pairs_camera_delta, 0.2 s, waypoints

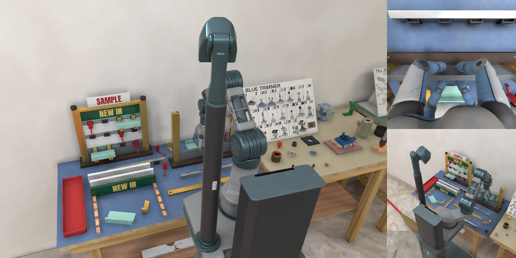R 60 100 1718, -2 83 55, -90 -26 36, 40, tips 0 -30 157, 30 0 158, 0 29 158, -29 0 158. Base. Camera 1096, 2 -83 -55

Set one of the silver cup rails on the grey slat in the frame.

position x=+6 y=-33 z=-22 rotation rx=-0.1 ry=+12.7 rz=+8.4 grip=+10 thumb thumb_x=+0 thumb_y=-5 thumb_z=+0 index index_x=+5 index_y=+0 index_z=+0 middle middle_x=+0 middle_y=+6 middle_z=+0 ring ring_x=-6 ring_y=+0 ring_z=+0 | base forward=+0 left=+0 turn_left=+0.0
